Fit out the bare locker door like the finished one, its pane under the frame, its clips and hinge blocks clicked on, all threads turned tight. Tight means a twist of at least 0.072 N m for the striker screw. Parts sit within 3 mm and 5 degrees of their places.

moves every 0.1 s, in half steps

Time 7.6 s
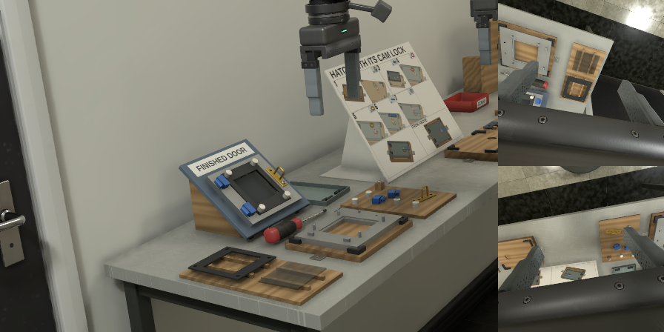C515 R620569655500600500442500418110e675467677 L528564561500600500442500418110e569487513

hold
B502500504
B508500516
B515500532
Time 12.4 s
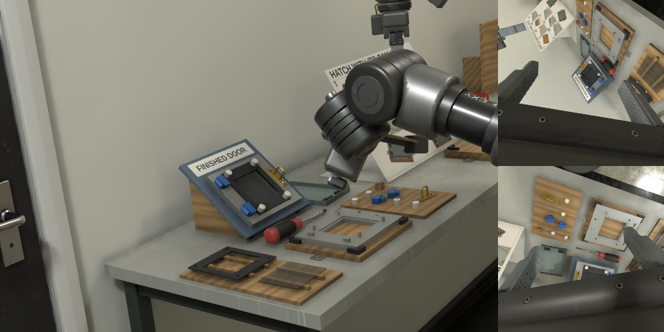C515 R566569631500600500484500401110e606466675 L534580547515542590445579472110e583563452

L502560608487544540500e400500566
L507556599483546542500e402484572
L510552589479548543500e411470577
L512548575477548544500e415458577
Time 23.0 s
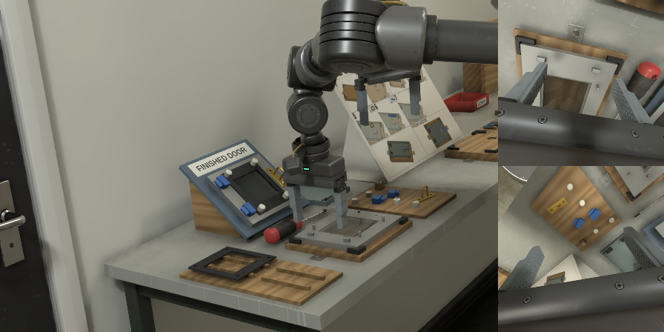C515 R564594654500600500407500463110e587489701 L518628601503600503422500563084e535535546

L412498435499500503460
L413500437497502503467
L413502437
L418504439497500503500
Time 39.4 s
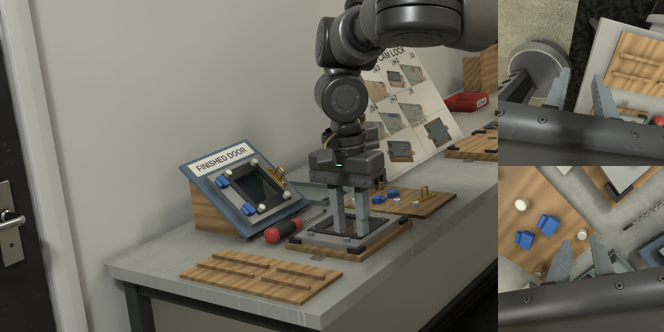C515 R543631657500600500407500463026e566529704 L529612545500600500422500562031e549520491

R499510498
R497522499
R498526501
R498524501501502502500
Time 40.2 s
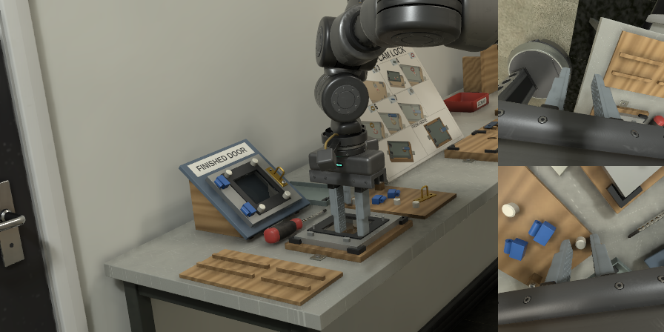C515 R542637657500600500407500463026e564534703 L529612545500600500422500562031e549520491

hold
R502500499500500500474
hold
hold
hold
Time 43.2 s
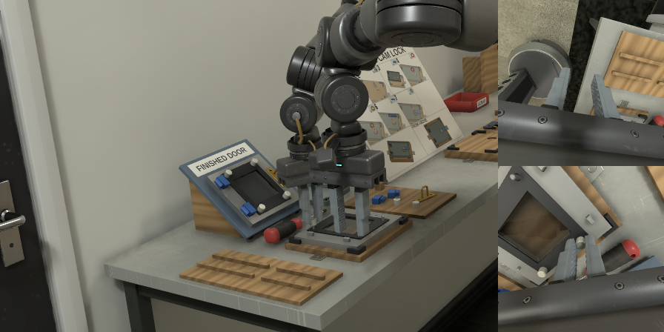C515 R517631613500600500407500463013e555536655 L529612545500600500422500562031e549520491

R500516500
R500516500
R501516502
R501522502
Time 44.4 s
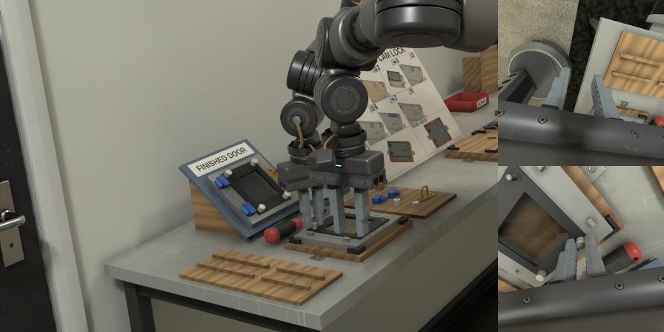C515 R517632613500600500407500463013e555537655 L529612545500600500422500562031e549520491

R500494500
hold
hold
R500502500500500500510
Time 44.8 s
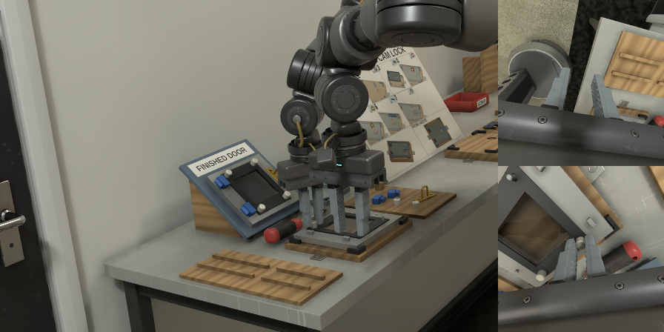C515 R517632613500600500407500463013e555537655 L529612545500600500422500562031e549520491

R500504500500500500507
hold
hold
hold
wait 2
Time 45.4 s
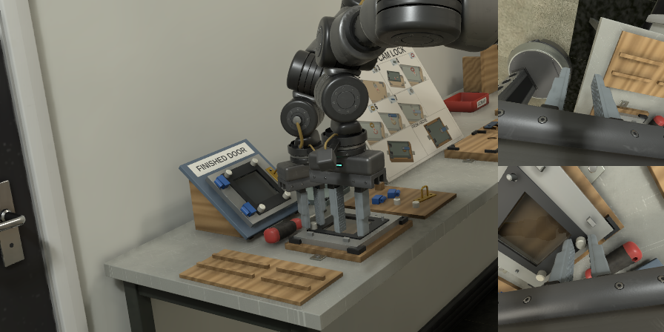C515 R517632613500600500407500463020e555537655 L529612545500600500422500562031e549520491

R501484502
R506468504
R525464518500496500500
R548474536500490500506
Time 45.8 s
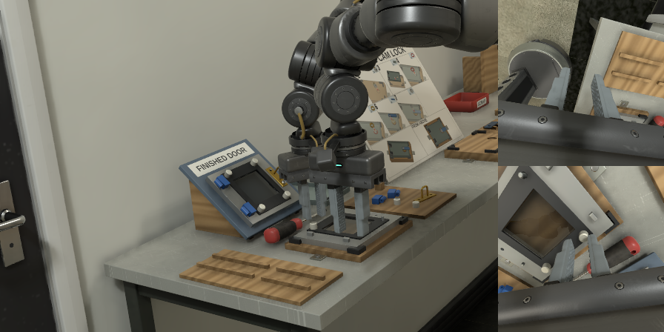C515 R519627614500600500407500462020e555533658 L529612544500600500422500562031e549520491

R568486554500488500500
R579494564500488500500e512470584
R585500566499488498500
R586504564499488498500
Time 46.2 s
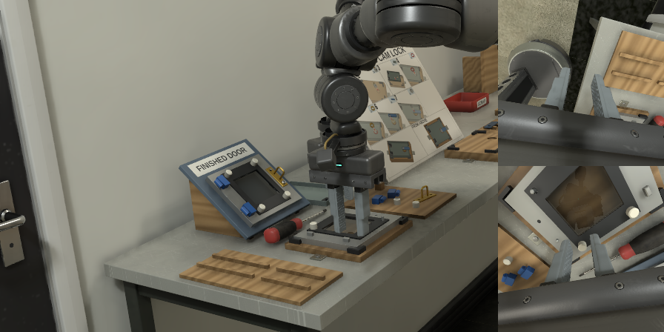C515 R535626627499600500411499454026e558527676 L529612545500600500422500562031e549520491

R586508564502488499500
R585508566502488499500
R587510567501488497500
R584514564499488498500
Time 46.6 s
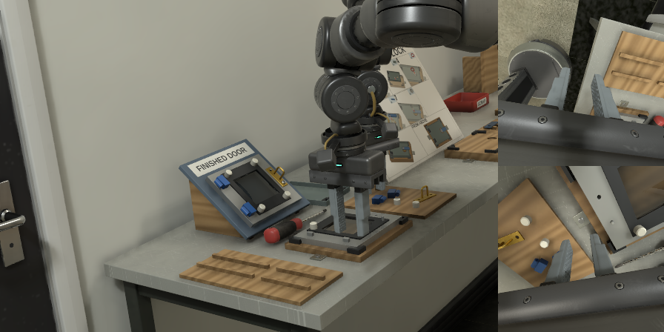C515 R553627640500600500415500447026e562526692 L529612545500600500422500562031e549520491

R568518552499488498500
R551518537500490500500
R527512519502494499500
R509504507
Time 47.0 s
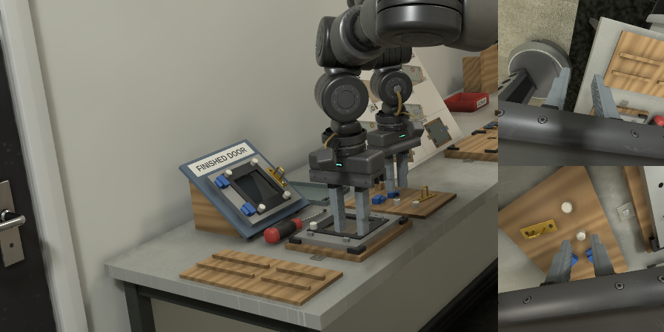C515 R564631649499600500420499441026e564528700 L529612545500600500422500562031e549520491

hold
hold
R498512501
R498524501
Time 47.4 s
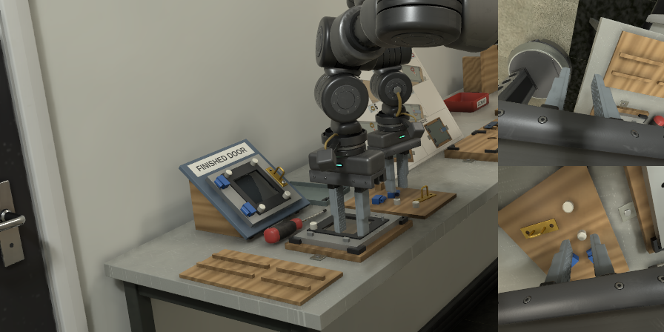C515 R564631649500600500420500441026e564529700 L529612545500600500422500562031e549520491

R497528499
R497524499
R500518500
R500510500
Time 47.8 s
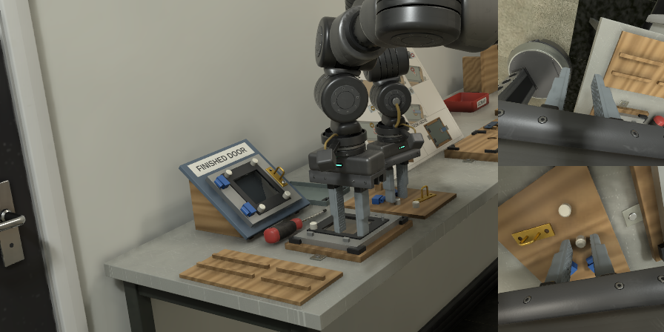C515 R564637649500600500420500441026e563534700 L529612545500600500422500562031e549520491

R500506500
hold
hold
R502500499500500500474
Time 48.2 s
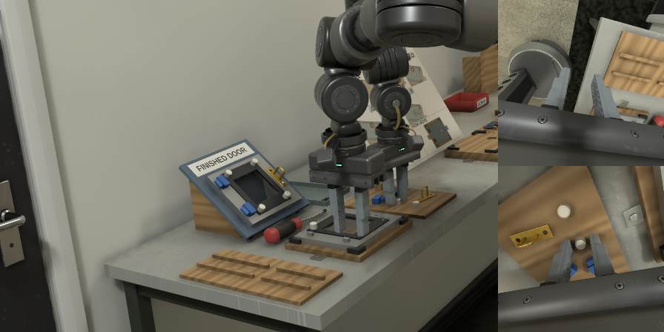C515 R564637649500600500420500441026e563535700 L529612545500600500422500562031e549520491

hold
hold
hold
hold
hold
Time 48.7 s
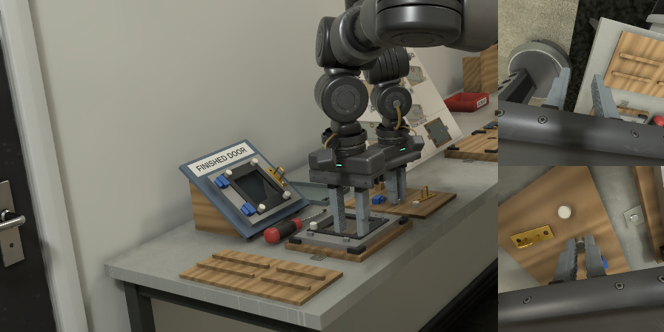C515 R564637649500600500420500441012e563535700 L529612545500600500422500562031e549520491

R500474500e505472502
R497448493500502500500e508450494
R482444467500508500500e501450471
R468454435500510500500e487464445
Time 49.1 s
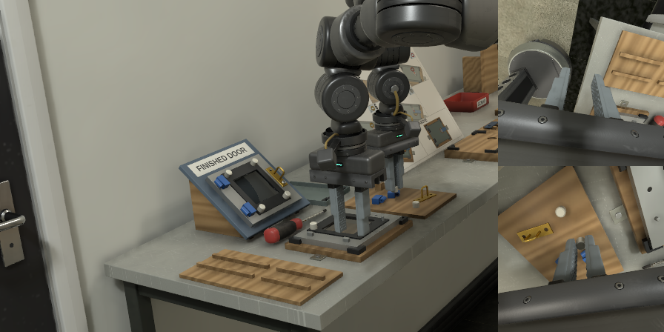C515 R561628645500600500417500444012e563527697 L529612545500600500422500562031e549520491

R456468417500512500500e480478426
R454480411500512500500e479490420
R454490411500512500500e480500417
R454492411498510501500e484502416
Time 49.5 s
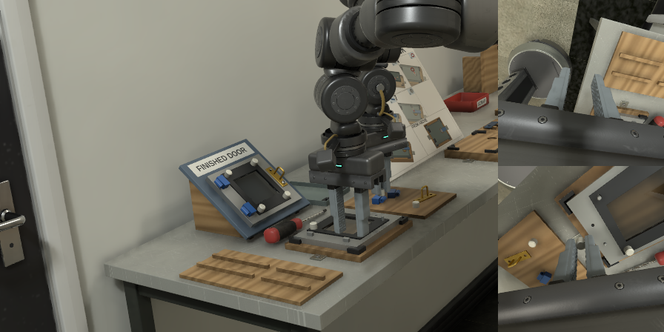C515 R552624626500600501413501451012e559524680 L529612545500600500422500562031e549520491

R456494410498510501500
R456498410498512501500
R454502411500512500500
R454504413501512502500
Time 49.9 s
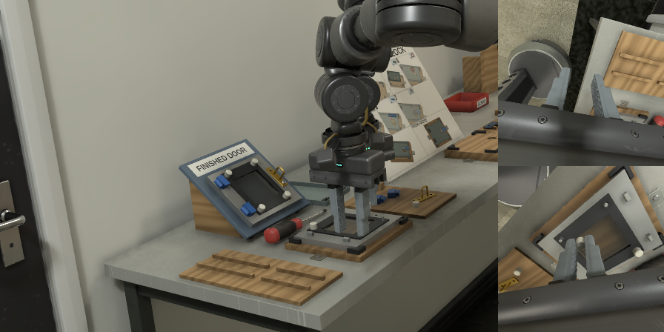C515 R542624607501600500409501458012e557526662 L529612545500600500422500562031e549520491

R463508427499510503500
R473512446499510503500
R484508472
hold
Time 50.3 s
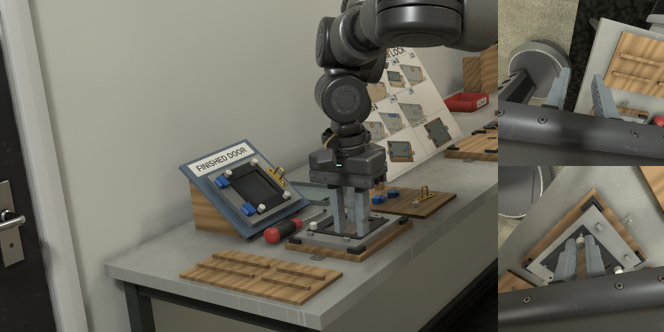C515 R537626597500600500407500464012e557530649 L529612544500600500422500562031e549520491

hold
R501500502
R501502502
R500510500
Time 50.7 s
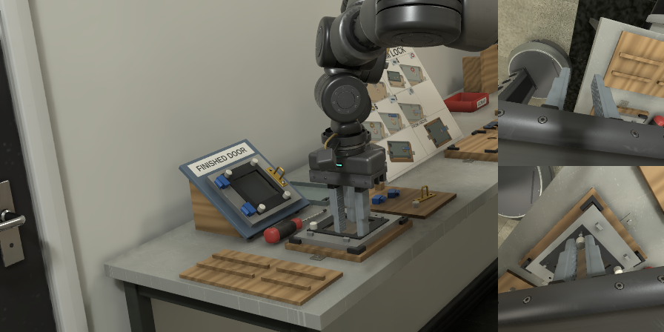C515 R537626597500600500407500463012e557530649 L529612545500600500422500562031e549520491

R500518500
R500520500
R501516502
R500512500
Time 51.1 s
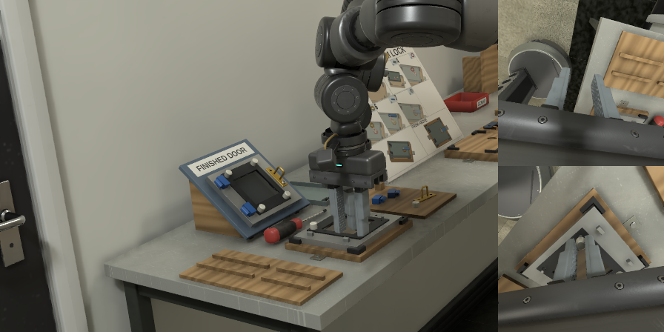C515 R537630597500600500407500463012e557533649 L529612545500600500422500562031e549520491

R502512499
R502512499
R500514500
R498516501
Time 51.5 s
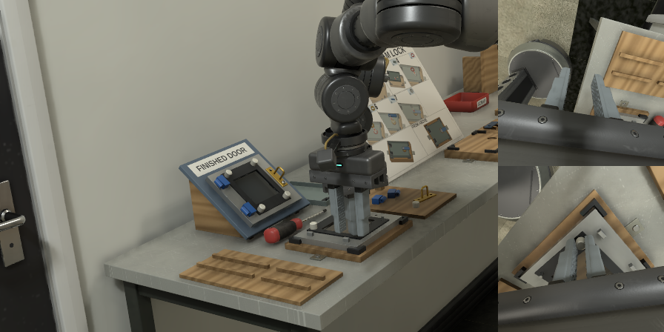C515 R537632597500600500407500463012e556535648 L529612545500600500422500562031e549520491

R501516502
R501522502
R501528502
hold
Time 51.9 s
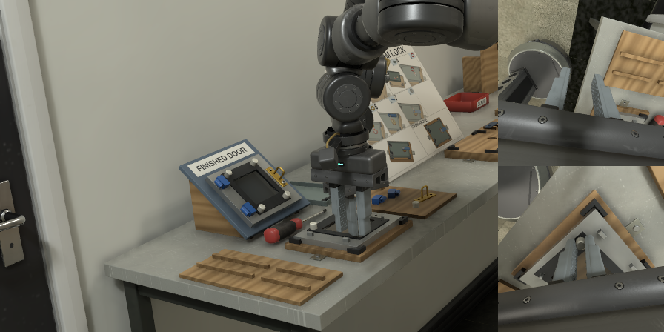C515 R537633597499600500407499464013e556535648 L529612545500600500422500562031e549520491

hold
R501516502
R501506502
R501498502
R501492502
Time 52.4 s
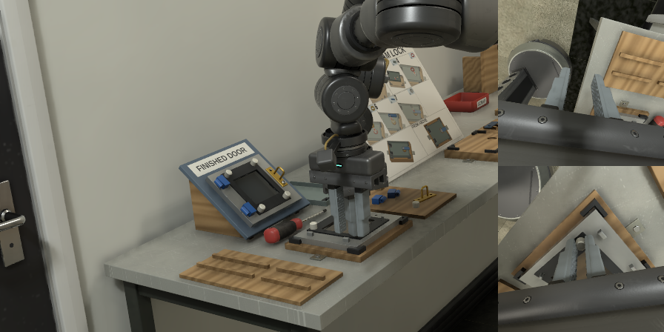C515 R537633597500600500407500463012e556535648 L529612545500600500422500562031e549520491

hold
hold
hold
R500498500
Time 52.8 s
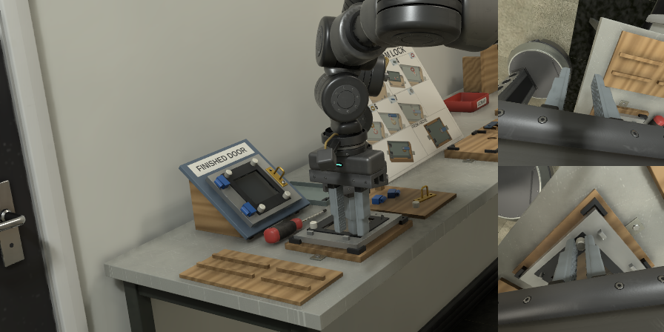C515 R537632597500600500407500463012e556534649 L529612545500600500422500562031e549520491

R500498500500500500510
R500502500500500500508
R500506500
hold
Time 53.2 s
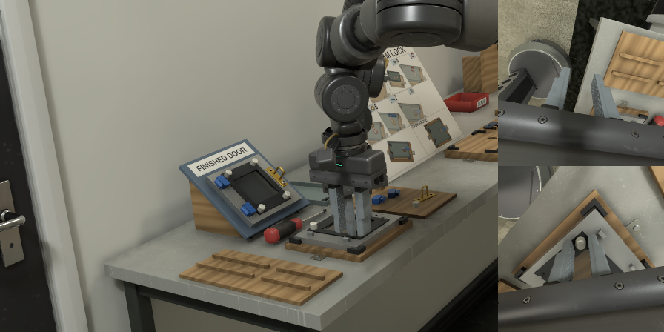C515 R537633597500600500407500463020e556535649 L529612545500600500422500562031e549520491

hold
hold
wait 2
R501484502
R504468505500504500500
